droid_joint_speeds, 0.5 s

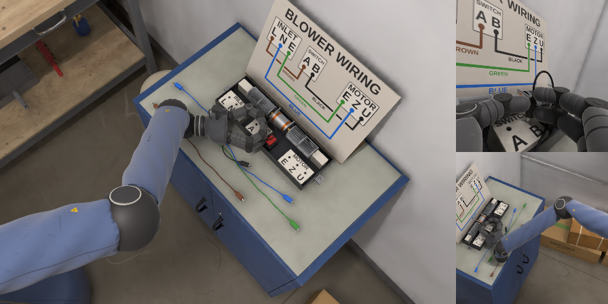R joints 71 30 -114 66 -44 -93 -109, 995 -502 68, 61 -79 2, -78 -60 18, 3, tips 0 -14 158, 15 11 159, -15 13 160. Torso joints 902. Base. Camera 536 -736 1184, 28 23 -93, 64 -77 0

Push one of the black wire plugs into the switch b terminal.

[-0.01, -0.01, -0.01, -0.02, 0.01, 0.01, 0.01, 1.00, 0.000, 0.009, -0.005, 0.000, -0.007, -0.003, 0.000, -0.006, -0.003, 0.000, 0.000, 0.000, 0.000]
